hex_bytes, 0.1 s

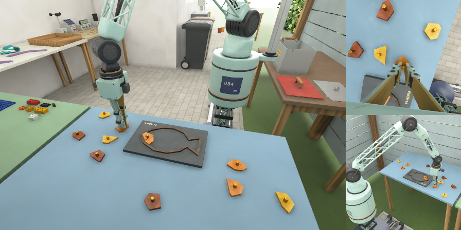R -244 510 657, 0 100 0, 16 0 99, 11. Base. Camera 546, 0 58 82, 100 1 0

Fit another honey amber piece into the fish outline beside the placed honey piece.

7EE7F67CE8008007D5F5E800800800
